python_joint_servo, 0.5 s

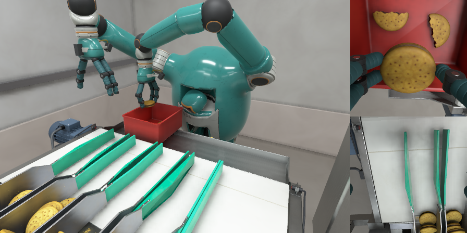R joints 142 69 -96 90 -60 97 139, 503 -203 215, 0 0 -100, 0 100 0, 126, tips 0 -75 146, 12 74 147, -12 74 147. L joints 153 16 -91 95 -52 70 100, 275 -171 100, 0 1 -100, 100 0 -1, 58, tips 0 39 145, 12 -36 146, -12 -38 147. Torso joints 416. Camera 933 319 386, -80 -44 -40, -48 88 0
right.servo_j([2.483, 1.208, -1.674, 1.563, -1.040, 1.687, 2.419])
right.gripper.move(0.126)
right.move_thumb(0.000, -0.075, 0.146)
right.move_index(0.012, 0.074, 0.147)
right.move_middle(-0.012, 0.074, 0.147)
left.servo_j([2.662, 0.274, -1.591, 1.650, -0.900, 1.222, 1.753])
left.gripper.move(0.058)
left.move_thumb(0.000, 0.039, 0.145)
left.move_index(0.012, -0.036, 0.146)
left.move_middle(-0.012, -0.038, 0.147)
torso.move(0.416)

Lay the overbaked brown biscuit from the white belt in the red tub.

left.servo_j([2.580, 0.176, -1.698, 1.700, -1.018, 1.056, 1.833])
left.gripper.move(0.043)
left.move_thumb(0.000, 0.029, 0.144)
left.move_index(0.012, -0.029, 0.146)
left.move_middle(-0.012, -0.030, 0.146)
